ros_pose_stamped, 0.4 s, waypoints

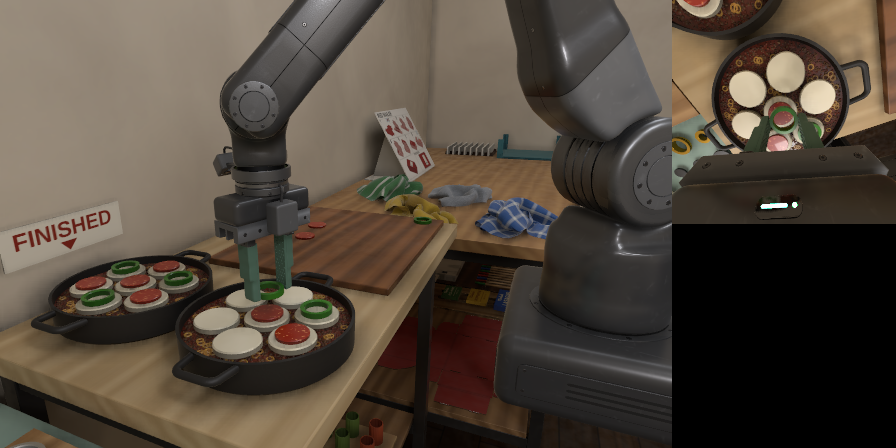R 446 171 81, 0 -1 -100, -31 -95 1, 40. Base. Camera 140 616 320, 41 -87 -29, -91 -42 -1
pose: {position: {x: 0.4460, y: 0.1713, z: 0.0811}, orientation: {x: 0.988, y: -0.154, z: -0.001, w: 0.003}}
gripper: {position: 0.0398}
base: {forward: 0.0000, left: 0.0000, turn_left: 0.000}

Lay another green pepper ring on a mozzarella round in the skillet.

pose: {position: {x: 0.4442, y: 0.2378, z: 0.0713}, orientation: {x: 0.988, y: -0.154, z: -0.001, w: -0.001}}
gripper: {position: 0.0392}
base: {forward: -0.0001, left: 0.0001, turn_left: 0.000}
